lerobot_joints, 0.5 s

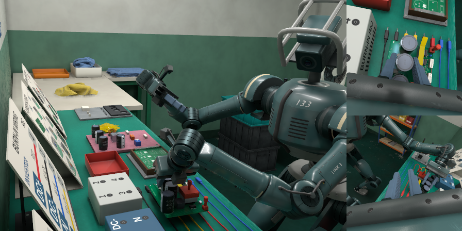R joints 54 35 -16 87 -55 102 -83, 441 -164 232, -28 92 -29, 76 39 52, 18. L joints 64 15 -40 70 -100 93 -52, 563 29 72, -3 -62 -78, -100 6 -1, 34. Torso joints 262. Base. Camera 918 824 528, -40 -87 -28, -91 40 5
{"right_j1.pos": 54.4, "right_j2.pos": 34.8, "right_j3.pos": -15.7, "right_j4.pos": 87.2, "right_j5.pos": -55.1, "right_j6.pos": 102.4, "right_j7.pos": -82.5, "right_grip.pos": 17, "left_j1.pos": 63.8, "left_j2.pos": 14.8, "left_j3.pos": -39.6, "left_j4.pos": 69.6, "left_j5.pos": -100.3, "left_j6.pos": 93.2, "left_j7.pos": -52.2, "left_grip.pos": 31, "t1.pos": 262.2, "forward.pos": 0.0, "left.pos": 0.0, "turn_left.pos": 0.0}

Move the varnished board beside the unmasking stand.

{"right_j1.pos": 64.6, "right_j2.pos": 39.0, "right_j3.pos": -28.1, "right_j4.pos": 76.2, "right_j5.pos": -54.7, "right_j6.pos": 105.5, "right_j7.pos": -111.8, "right_grip.pos": 17, "left_j1.pos": 70.5, "left_j2.pos": 11.5, "left_j3.pos": -39.1, "left_j4.pos": 70.6, "left_j5.pos": -100.2, "left_j6.pos": 95.9, "left_j7.pos": -41.8, "left_grip.pos": 1, "t1.pos": 261.9, "forward.pos": 0.0, "left.pos": 0.0, "turn_left.pos": 0.0}
